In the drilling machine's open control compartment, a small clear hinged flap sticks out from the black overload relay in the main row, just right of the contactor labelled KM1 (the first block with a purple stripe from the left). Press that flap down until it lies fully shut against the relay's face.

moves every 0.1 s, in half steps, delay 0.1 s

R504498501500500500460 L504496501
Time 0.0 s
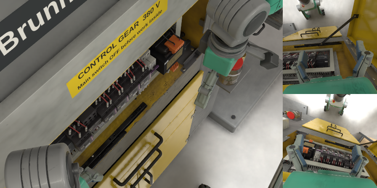C561 R535662347500600500445500417116e605615395 L465666282500600500445500416116e486632203

R491502497502498505460
R470510489506496513460
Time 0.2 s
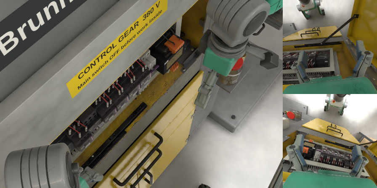C561 R534662347499600500445500417116e605615395 L465665282500600500445500416116e486632203

R447520481510494519500
R429528474512490526460 L503498499
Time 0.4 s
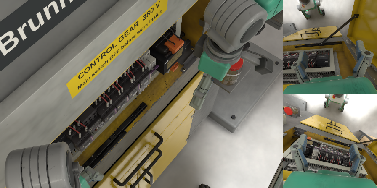C561 R530664345494600503446499416094e603614393 L465665283500600500445500416116e486632203

R419532470514488531460e457500467
R415532471514488531460
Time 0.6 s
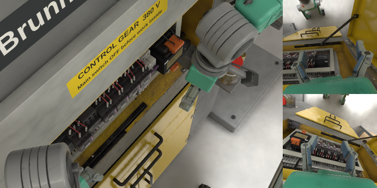C561 R518668341481598509451499413052e597614387 L465666282500600500445500416116e486632203

R415532471514488531460
R417532471515488533472
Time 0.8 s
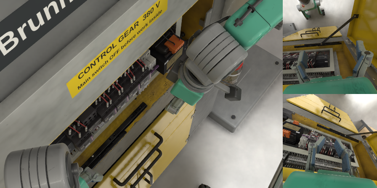C561 R511671338473595512454498411019e594614385 L465666282500600500445500416116e486632203

R417530469515490533500e460502453
R417530469513488533500
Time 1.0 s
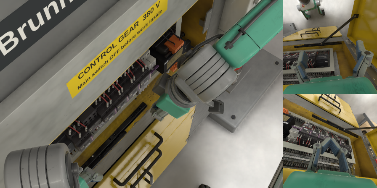C561 R501675335461591517458499409000e590613379 L465666282500600500445500416116e486632203

R422530473512488530500
R432524477511490528500
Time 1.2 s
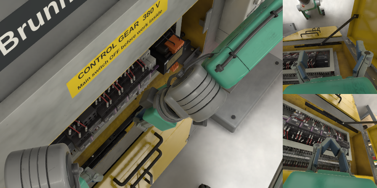C561 R492679332451585519462499407000e586614374 L465666282500600500445500416116e486631203

R446518480511492523500
R461514485508494518500e474510467
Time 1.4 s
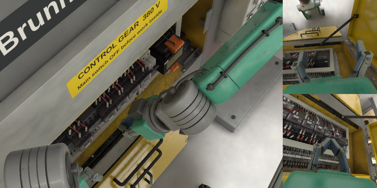C561 R484682329443579521465500406000e582614368 L465666282500600500445500416116e486631203

R477506492504496512500
R492500497
